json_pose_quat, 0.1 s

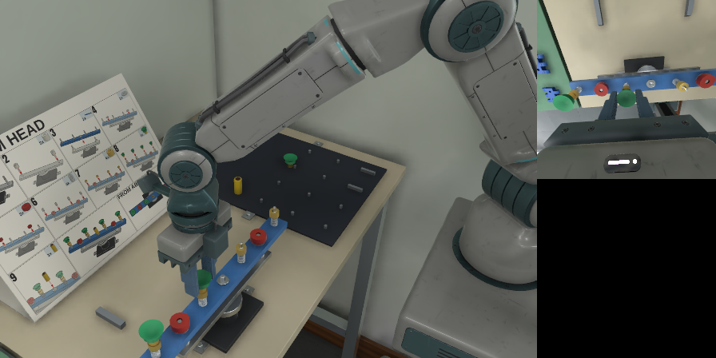R 444 355 148, -1 0 -100, -1 -100 0, 32. Base. Camera 97 761 738, 40 -69 -60, -86 -51 2
{"arm": {"position": [0.444, 0.355, 0.148], "rotation": [0.000, -1.000, 0.005, 0.004], "gripper": 0.032}, "base": [0.000, 0.000, 0.000]}

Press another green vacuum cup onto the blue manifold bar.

{"arm": {"position": [0.444, 0.355, 0.149], "rotation": [-0.002, -1.000, 0.005, 0.007], "gripper": 0.047}}
